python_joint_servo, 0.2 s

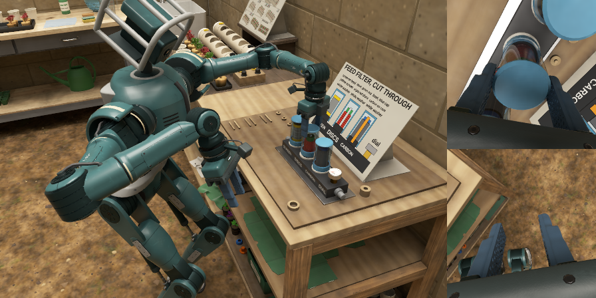R joints 121 69 -99 127 -86 88 57, 405 -269 237, 35 0 -94, 0 -100 0, 39. L joints 95 42 -87 88 -86 97 -165, 510 216 163, 0 0 -100, 53 85 0, 56. Torso joints 337. Base. Camera 641 -915 834, -31 77 -55, 94 35 -4
right.servo_j([2.115, 1.203, -1.730, 2.211, -1.506, 1.541, 1.001])
right.gripper.move(0.039)
left.servo_j([1.663, 0.728, -1.517, 1.542, -1.500, 1.689, -2.878])
left.gripper.move(0.056)
torso.move(0.337)
base.move(0.000, 0.000, 0.000)

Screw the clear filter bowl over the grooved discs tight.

left.gripper.move(0.071)
